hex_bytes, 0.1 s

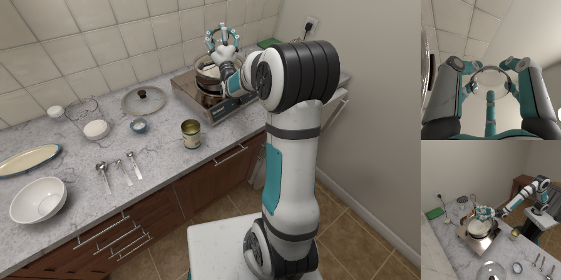R 39 329 801, -15 -37 92, 63 -75 -20, 61, tips 0 -39 147, 37 -12 146, 22 31 146, -23 30 147, -37 -12 146. Base. Camera 642, 0 79 62, 100 0 0

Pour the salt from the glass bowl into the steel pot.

800800800800800800B54800800800800800800800800800800800800800800800800800800
